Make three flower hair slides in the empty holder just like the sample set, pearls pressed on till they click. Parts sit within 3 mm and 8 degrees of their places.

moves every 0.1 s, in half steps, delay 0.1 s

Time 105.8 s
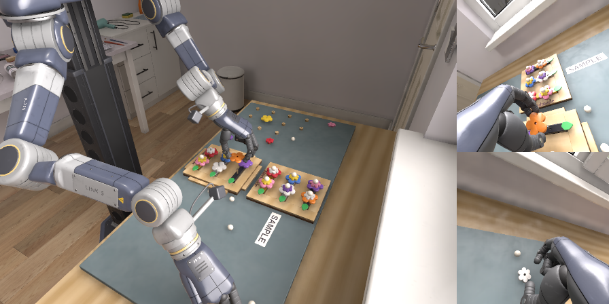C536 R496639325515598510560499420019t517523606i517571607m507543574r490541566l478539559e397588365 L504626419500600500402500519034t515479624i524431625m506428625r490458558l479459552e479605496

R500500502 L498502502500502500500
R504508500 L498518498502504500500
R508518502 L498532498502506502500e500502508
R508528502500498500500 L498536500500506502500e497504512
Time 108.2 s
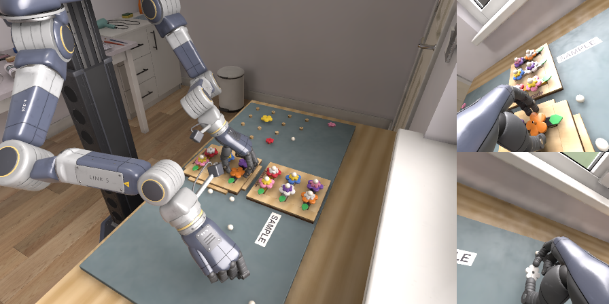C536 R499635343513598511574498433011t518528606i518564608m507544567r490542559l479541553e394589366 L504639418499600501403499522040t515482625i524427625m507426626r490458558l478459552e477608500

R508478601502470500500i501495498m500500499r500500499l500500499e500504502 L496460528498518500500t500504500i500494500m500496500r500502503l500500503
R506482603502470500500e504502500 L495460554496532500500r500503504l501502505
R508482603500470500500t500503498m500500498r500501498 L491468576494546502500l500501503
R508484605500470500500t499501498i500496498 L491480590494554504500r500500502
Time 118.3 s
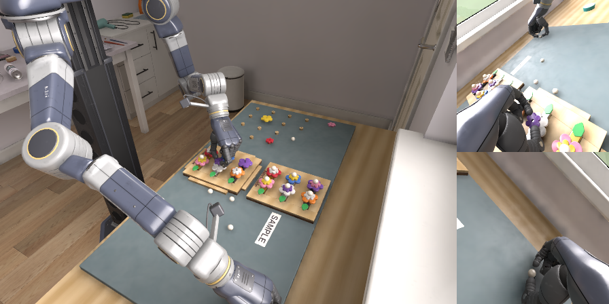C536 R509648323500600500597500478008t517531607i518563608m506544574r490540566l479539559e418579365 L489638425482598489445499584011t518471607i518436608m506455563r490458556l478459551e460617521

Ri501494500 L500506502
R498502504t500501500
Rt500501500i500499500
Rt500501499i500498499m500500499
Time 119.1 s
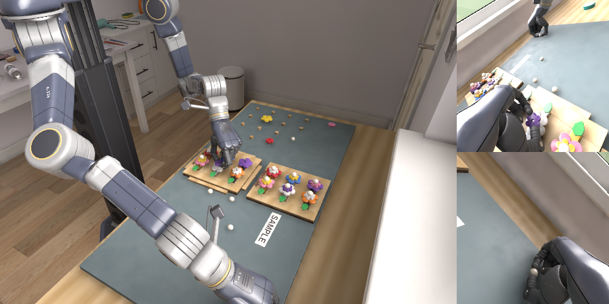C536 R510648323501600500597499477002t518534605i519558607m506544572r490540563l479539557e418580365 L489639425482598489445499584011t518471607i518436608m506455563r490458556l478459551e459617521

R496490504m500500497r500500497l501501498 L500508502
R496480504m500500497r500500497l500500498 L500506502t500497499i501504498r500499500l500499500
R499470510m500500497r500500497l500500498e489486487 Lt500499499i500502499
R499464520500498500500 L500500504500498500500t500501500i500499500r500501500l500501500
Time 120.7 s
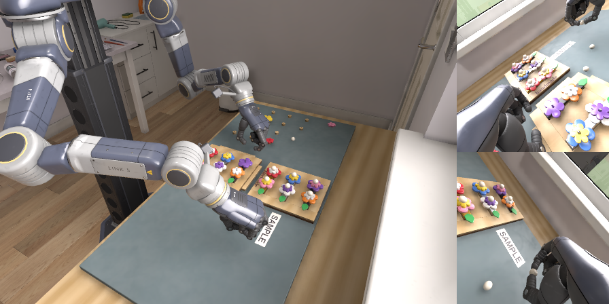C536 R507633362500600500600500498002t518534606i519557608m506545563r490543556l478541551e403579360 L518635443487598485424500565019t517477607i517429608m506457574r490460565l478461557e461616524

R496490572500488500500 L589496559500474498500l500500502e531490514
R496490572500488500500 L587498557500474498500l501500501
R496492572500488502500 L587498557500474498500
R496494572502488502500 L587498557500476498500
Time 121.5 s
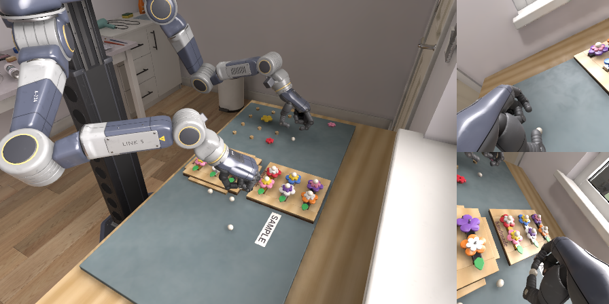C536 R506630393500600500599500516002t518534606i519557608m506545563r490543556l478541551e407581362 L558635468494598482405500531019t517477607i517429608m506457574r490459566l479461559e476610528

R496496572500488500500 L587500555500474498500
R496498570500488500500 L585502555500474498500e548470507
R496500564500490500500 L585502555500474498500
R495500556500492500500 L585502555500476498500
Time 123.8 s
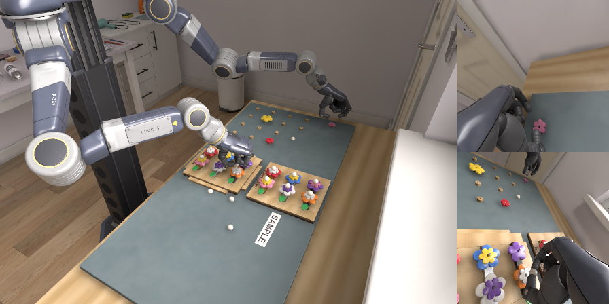C536 R503636418500600500596500529002t518534606i519557608m506545563r490543556l478541551e412587368 L594640491502598483400501495019t517477607i517429608m506457574r490459566l479461559e494598528

R498512500
R498508500
R498506500
R498504500
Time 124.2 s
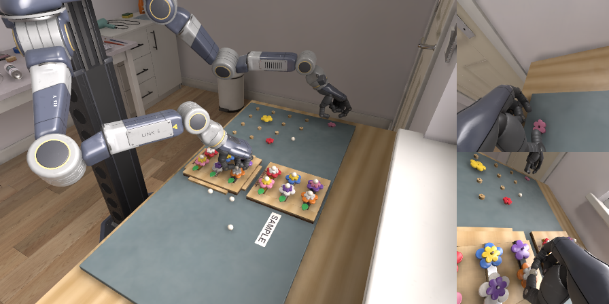C536 R503638418500600500596500529002t518534606i519557608m506545563r490543556l478541551e412588368 L594640491502598483400501495019t517477607i517429608m506457574r490459566l479461559e494598528

Rt499502499i501495497
R498502500
hold
hold
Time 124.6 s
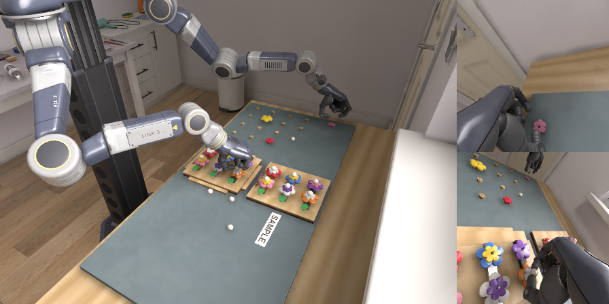C536 R503638418501600500596500529003t517534606i519557607m506545563r490543556l478541551e412588368 L594640491502598483400501495019t517477607i517429608m506457574r490459566l479461559e494598528

R498502498
R498504498
hold
hold
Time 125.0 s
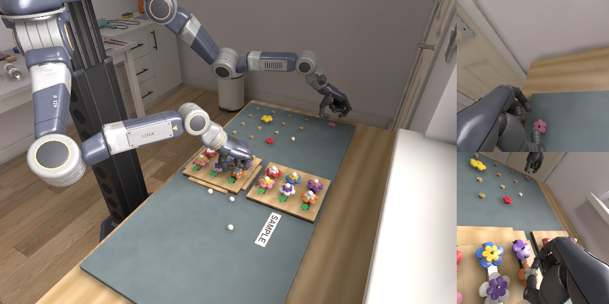C536 R503639418501600500596499529003t517533607i519557607m506545563r490543556l478541551e412588369 L594640491502598483400501495019t517477607i517429608m506457574r490459566l479461559e494598528

hold
hold
R498486502
R498472500
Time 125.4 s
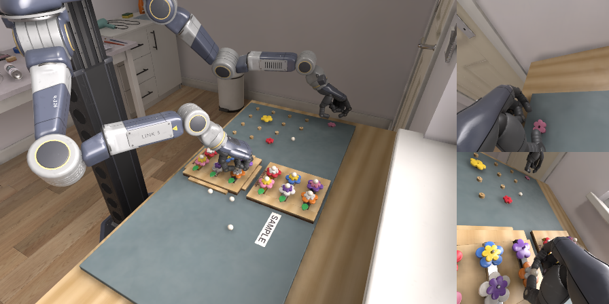C536 R503638418500600500596500529003t517533607i519557607m506545563r490543556l478541551e412588368 L594640491502598483400501495019t517477607i517429608m506457574r490459566l479461559e494598528

R500460496e511478487
R500458494
R500480496
R498506498
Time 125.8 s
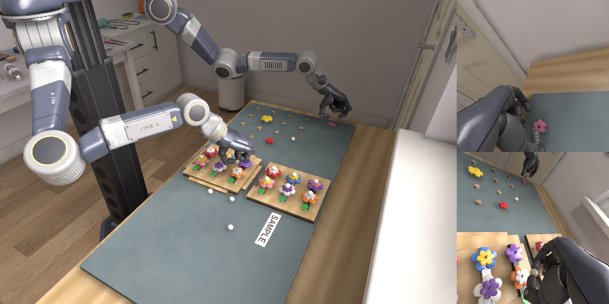C536 R504631417501600500596500529003t517533607i519557607m506545563r490543556l478541551e413585366 L594640491502598483400501495019t517477607i517429608m506457574r490459566l479461559e494598528

R498512500
hold
hold
Rt500503498i500496499
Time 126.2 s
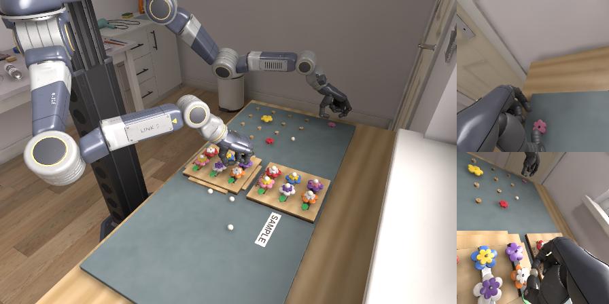C536 R504633417500600500596500529003t517533607i519557607m506545563r490543556l478541551e413585367 L594640491502598483400501495019t517477607i517429608m506457574r490459566l479461559e494598528

hold
hold
R498508504
R498518508
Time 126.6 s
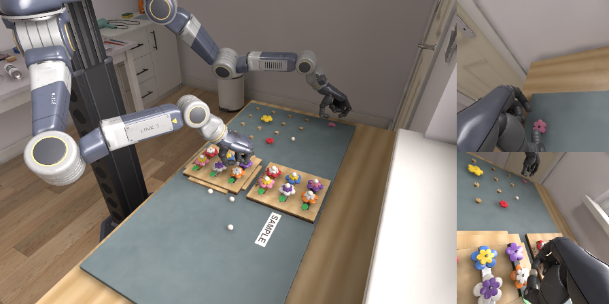C536 R504633417500600500596500529003t517533607i518557608m506545563r490543556l478541551e413586367 L594640491502598483400501495019t517477607i517429608m506457574r490459566l479461559e494598528

R498520508
R498516504
R498512500
R498510500
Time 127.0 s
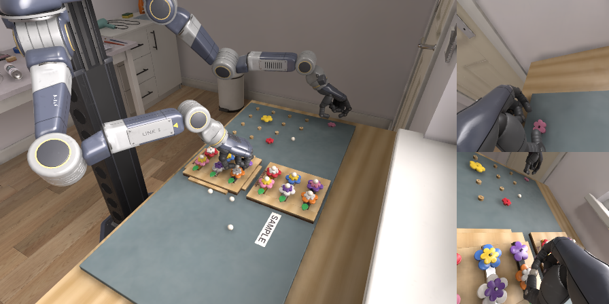C536 R504637418500600500596500529003t517533607i518557608m506545563r490543556l478541551e412588368 L594640491502598483400501495019t517477607i517429608m506457574r490459566l479461559e494598528

R498506500
R498504500
hold
hold
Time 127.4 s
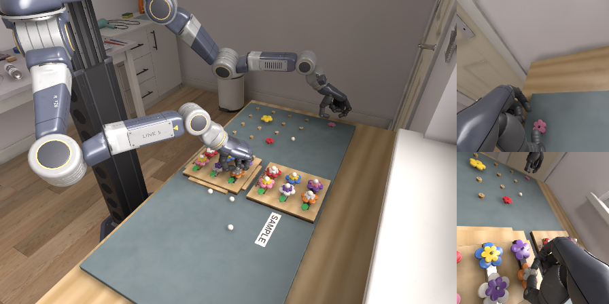C536 R504639418500600500596500529003t517533607i518557608m506545563r490543556l478541551e412588368 L594640491502598483400501495019t517477607i517429608m506457574r490459566l479461559e494598528

hold
R498500500t500502499i500498499
R498502500500498500500t500499500i500499500
Rt500498500i500501500
R498494500500502500500t500497500i500503499
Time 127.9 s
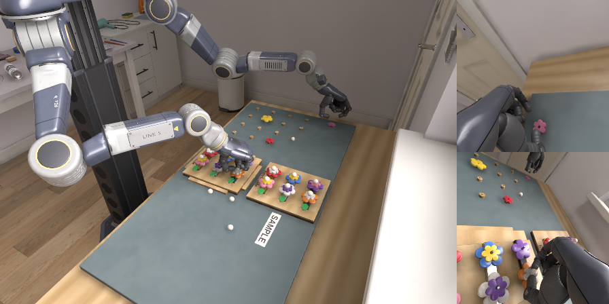C536 R504639418500600500595500530004t517532607i518558608m506545563r490543556l478541551e412588368 L594640491502598483400501495019t517477607i517429608m506457574r490459566l479461559e494598528

R498480502t500496500i500504500
R494468500500502500500t500500499i500501500
R481466489500518500500t500496500i499506500m500499504r500498504l500499502e487494491
R465472478500536500500t500498500m500499506l500498505
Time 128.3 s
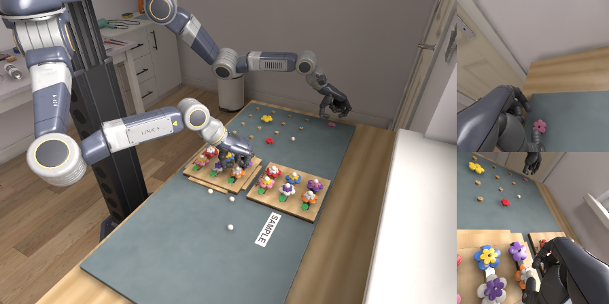C536 R502634417500600500597500524008t517530606i518562608m506545563r490543556l478541552e411587367 L594640491502598483400501495019t517477607i517429608m506457574r490459566l479461559e494598528

R452484469500548500500r500498507
R444496463500556500500m500500506
R442506462500560500500m500500506l501500502
R444512463500560500500r500500502e454538531
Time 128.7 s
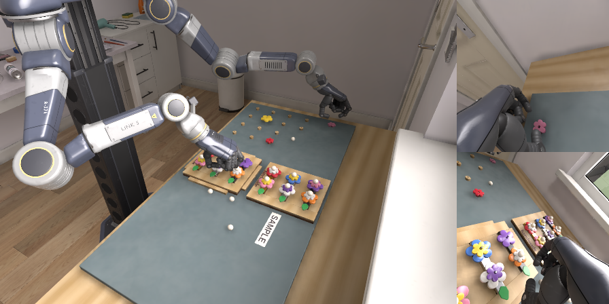C536 R491632409501600500599499483013t517527607i517566608m506544571r490541563l478539556e399595372 L594640491502598483400501495019t517477607i517429608m506457574r490459566l479461559e494598528

R450518467500552502500m500500503r500500502l501500502
R460524474500542502500r500500502l500500502
R475530484498526502500r500500502
R488528495l500500501
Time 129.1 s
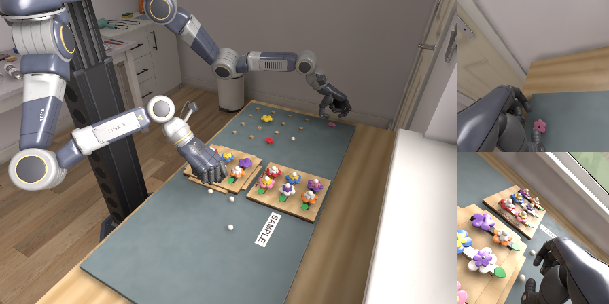C536 R483637403500600500588500453013t517527607i517566608m506544574r490541565l478539559e391601378 L594640491502598483400501495019t517477607i517429608m506457574r490459566l479461559e494598528

R496518500
R498506500500500500500
hold
hold
R500510500
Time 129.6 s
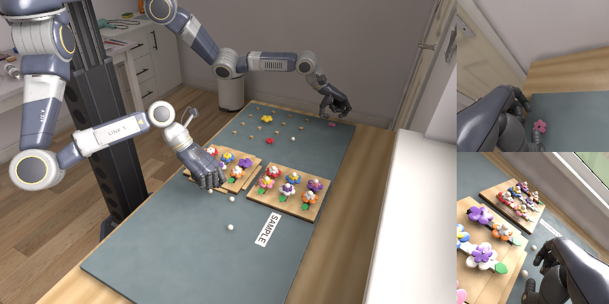C536 R483639403500600500588500453013t517527607i517566608m506544574r490541566l479539559e390602378 L594640491502598483400501495019t517477607i517429608m506457574r490459566l479461559e494598528

R502522498
R502530498
R500534500t500504500i500496500
R498528502t501505500i501495500
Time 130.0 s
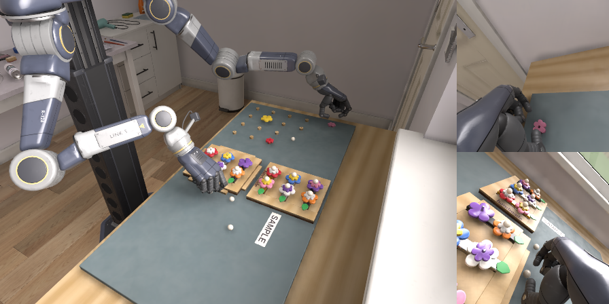C536 R483645403500600500588500453013t517527607i517566608m506544574r490541566l479539559e389603380 L594640491502598483400501495019t517477607i517429608m506457574r490459566l479461559e494598528

R498520500i501495500
Ri500495500
R498502500t500501500i500495500
Rt500502500
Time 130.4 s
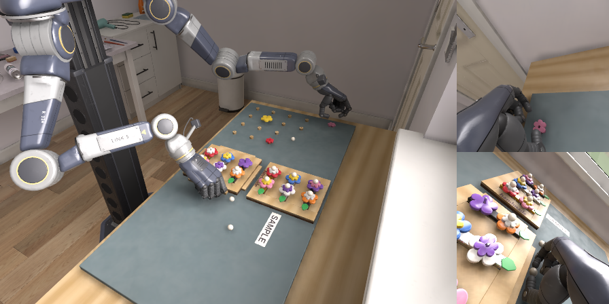C536 R484648403500600500588499453005t518532607i518561608m506544574r490541566l479539559e389603380 L594640491502598483400501495019t517477607i517429608m506457574r490459566l479461559e494598528

Rt500498500i500499500
Rt500501498i500498498m500500499r500500499
R496500502t500503498i501496498m500500497r500500497l501500497
R496484504e509494491
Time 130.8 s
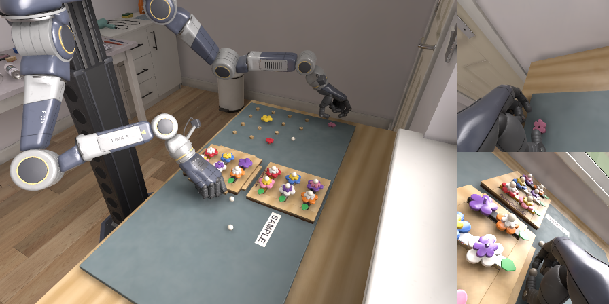C536 R484648403500600500588500453005t518532606i518559607m506544574r490541566l479539559e389603380 L594640491502598483400501495019t517477607i517429608m506457574r490459566l479461559e494598528

R498462508500496500500t500504499m500500497r500500497e513490487
R498446528500484500500i500496499m500500497r500500497l501500498e519486483
R499442554500470500500t501504499m500500497l500500498
R499446578500456500500m500500497r500500497l500500498
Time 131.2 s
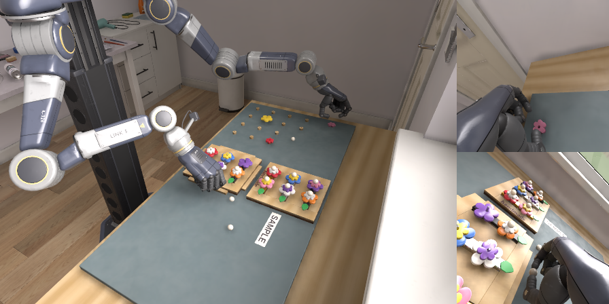C536 R483640407500600500592500460003t517533606i518558607m507544570r490541562l479539556e393600377 L594640491502598483400501495019t517477607i517429608m506457574r490459566l479461559e494598528

R498456596500446500500t501505498i501495498m500500497r500500497l500500498
R498466604500440500500
R498476604500440500500m500500497r500501497l500501498e559478488
R498484596502446500500e559480492
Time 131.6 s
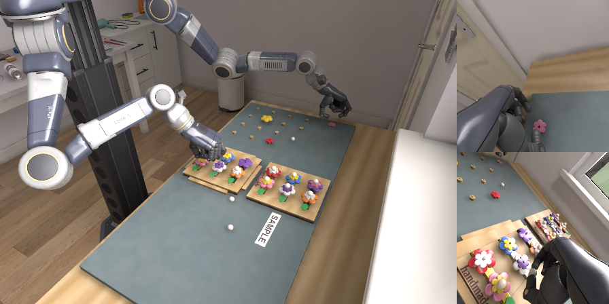C536 R483631428500600500600500501002t518534606i518558608m507544566r490540559l479539553e404596374 L594640491502598483400501495019t517477607i517429608m506457574r490459566l479461559e494598528

R497494580502456500500e548486499
R497510550500472500500m500501498r499501499l500501499
R497520520500488498500
R498516506
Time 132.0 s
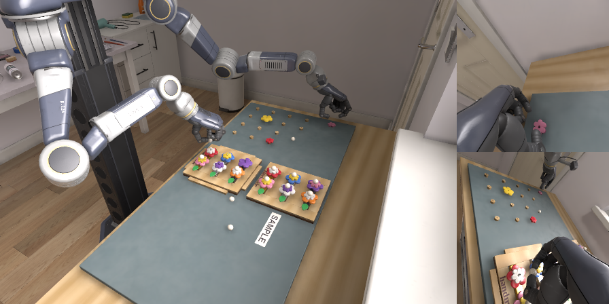C536 R483631443500600499596500529003t518534606i519558608m507544564r490542557l478541552e410595374 L594640491502598483400501495019t517477607i517429608m506457574r490459566l479461559e494598528

R498504500502500500500r500501499l500501499
hold
hold
R498500500
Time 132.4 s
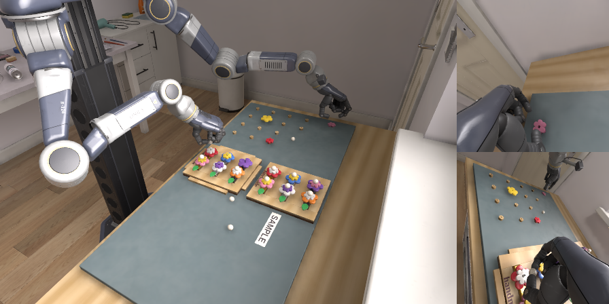C536 R483633443500600500596500529003t518534606i519558608m507545563r490543556l478542551e410595374 L594640491502598483400501495019t517477607i517429608m506457574r490459566l479461559e494598528

hold
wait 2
R496510502 L496508502
R494518504 L496520502500498500500
R496520504 L496530502
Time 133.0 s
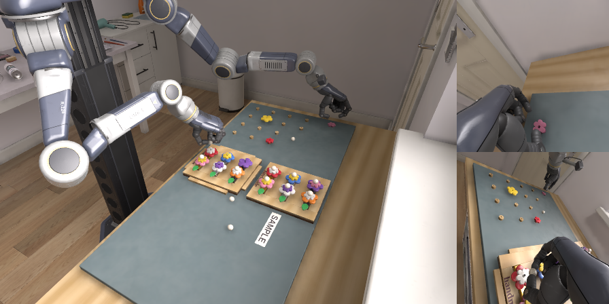C536 R483634444500600500596500529003t518534606i519558608m507545563r490543556l478542551e409596375 L594642492502598483400501495019t517477607i517429608m506457574r490459566l479461559e493598528

R498518500 L496532500t500495500i500505500
R498512500 L498528500t501489500
R498508500 L498520500i501506500
R498506500 Lt500495500i501506500
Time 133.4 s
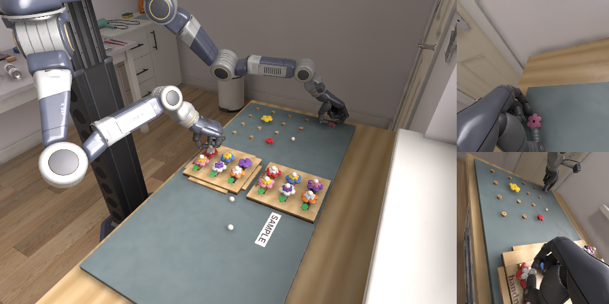C536 R483638444500600500596500529003t518534606i519558608m507545563r490543556l478542551e408597375 L594648492502598483400501494011t517471607i517433608m506457574r490459566l479461559e493599527

R498504500 Lt499506499i500502499
L498502500t499504498i500504497m500500499r500500498l500500499
R498502500 L498502500t500500498i501504497m500500497r500500497l500500497
hold
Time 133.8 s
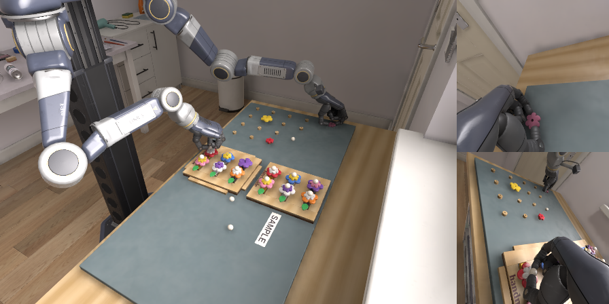C536 R483638444500600500596500529003t518534606i519558608m507545563r490543556l478542551e408597375 L594649492502598483400501494011t517473606i518436607m506457573r490459566l479461559e493599527

Lt501497499i501504499m500500497r500500497
R498500500 Lt500497499i500505499m500500497r499500497l501499498
R498490500 Lm500500497l501499498
R498476500 Lm500500497r500500497l500499498
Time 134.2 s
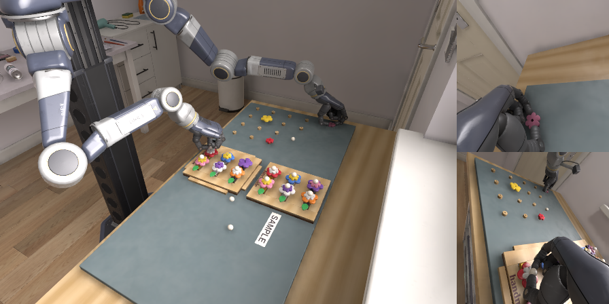C536 R482638444500600500596500529003t518534606i519558608m507545563r490543556l478542551e408597375 L594649492502598483400501494010t518472606i518436607m506457569r490460562l479460556e492599527

R500462496 Lm500500497l500500498
R502460494 Lm500500497r500499497l500500498
R500482496
R498506500 Li501506498m500499497r500499497l500499498
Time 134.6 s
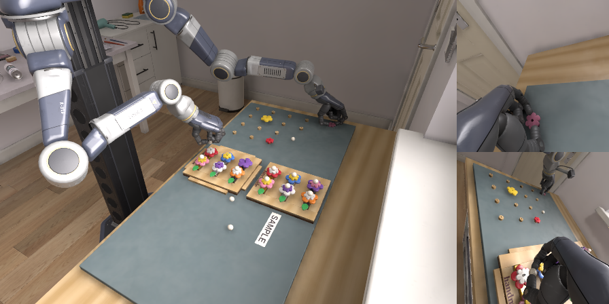C536 R483631443500600500596500529003t518534606i519558608m507545563r490543556l478542550e410595374 L594649492502598483400501494010t518471606i518436608m506457566r490459559l479460553e492599527

R498512500
hold
Lm500499499r499499499l500499499
hold
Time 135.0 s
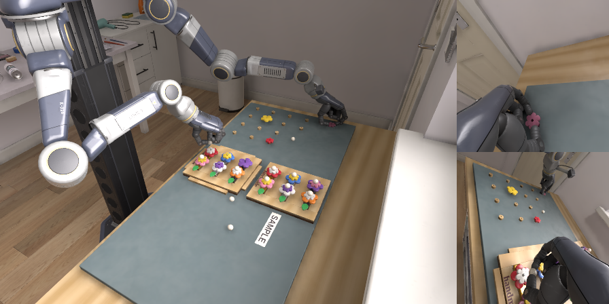C536 R483633443500600500596500529003t518534606i519558608m507545563r490543556l478542550e409596375 L594649492502598483400501494011t518471606i518436608m506455563r490458556l478458551e492599527

hold
R498508504e502498498
R498518506
R500520504
R498518500
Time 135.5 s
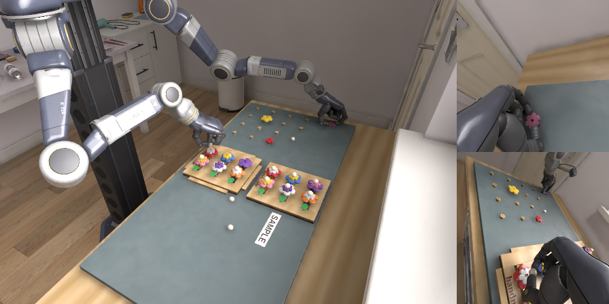C536 R483636444500600500596500529003t518534606i519558608m507545563r490543556l478542550e409596375 L594649492502598483400501494011t518471606i518436608m506455563r490458556l478458551e492599527

R498512500
R498508500
R498506500
R498506500
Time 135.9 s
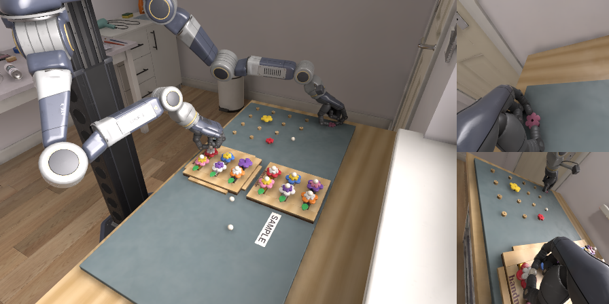C536 R483638444500600500596500529003t518534606i519558608m507545563r490543556l478542550e408597375 L594649492502598483400501494011t518471606i518436608m506455563r490458556l478458551e492599527

hold
hold
Rt502504499
hold
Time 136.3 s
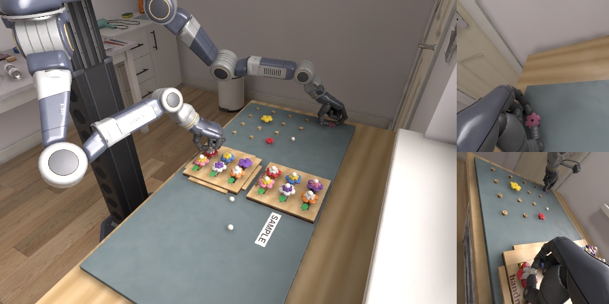C536 R483639444500600500596500529003t518534606i519558608m507545563r490543556l478542550e408597375 L594649492502598483400501494011t518471606i518436608m506455563r490458556l478458551e492599527

Rt501503499i500496499
R500500500t500501499i500499499
R500502500500498500500t499500499i500501500 L498498500
R498500500t499498500i500502500 L498484500
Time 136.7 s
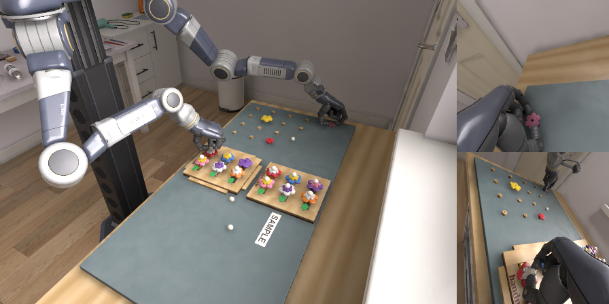C536 R483639444500600500596500529004t518533606i518559608m507545563r490543556l478542550e408597375 L594649492502598483400501494011t518471606i518436608m506455563r490458556l478458551e492599527

R498496500500500500500t499496500i500503500 L494468496500502500500
R498482498t500495501i500504499 L475456484500508500500
R498470492t500496500i500505500m500499505r500500503l500498504 L454454469500516500500
R504474464t500499500i499504500m500498507r500499504l500499503 L437460456500522500500e475520513
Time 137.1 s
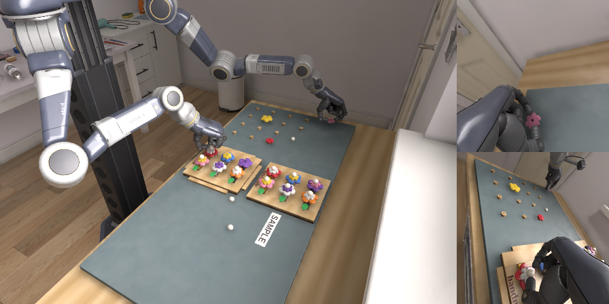C536 R483636443500600500596500529011t518528607i518563608m507544564r490543556l478542551e409596374 L589641488501598483400501501011t518471606i518436608m506455563r490458556l478458551e490601528

R510482432t500499499i499503500m500498508r500498507l501498506 L427466447500526500500
R515490411i499502500m500500506r500499504l501499502 L421472441500530500500
R518494401m500501504r500500504l501498503e464456460 L418476439500530500500
R518498399r500500502l501499503e466456462 L418480439500530500500
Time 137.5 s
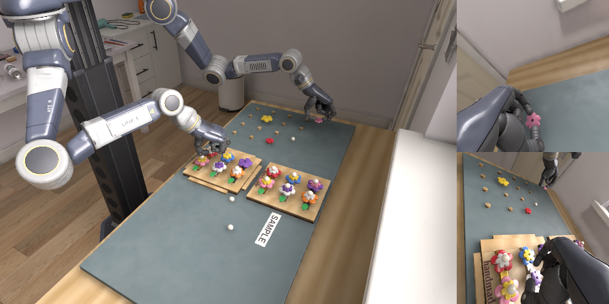C536 R487633425500600500596500529012t518527606i517566608m507543573r490541562l479539556e402588366 L572634475498598483402502521011t518471606i518436608m506455563r490458556l478458551e483606529

R516498399m500500502r500500502l500500504e468460468 L419482441500530502500
R516500399r500500502l500500502e474462474 L419486441500530502500t498498498r500499500
R518502399e479464479 L417486441500530502500
R518502399r500499501e487470483 L417488441500530500500
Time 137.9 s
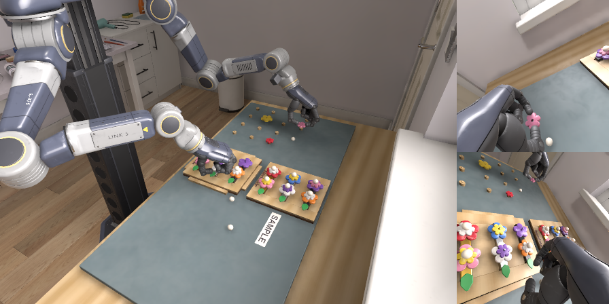C536 R491633403500600500596500529013t518527606i517566608m507543574r490541565l479539559e396580360 L554631462494599484410501543011t517471606i518436608m506455563r490457556l478458551e477609528

R518502401r500499501e493478488 L417488441500532500500
R518506401e496484492 L419490441500530502500
R518508405e504488494 L419490441500530502500
R515510415 L417492441500530500500
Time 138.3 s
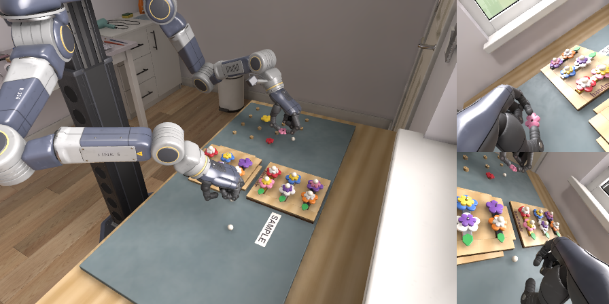C536 R495635380500600501596500529013t518527606i517566608m507543574r490540566l479539559e395576358 L536629449490599486422501563011t516471606i518436608m506455563r490457556l478458551e475611526

R512512433 L419494441498530500500
R506518460 L419496441498530500500
R501524486 L421496443500530502500
R500516500 L429500450500526502500
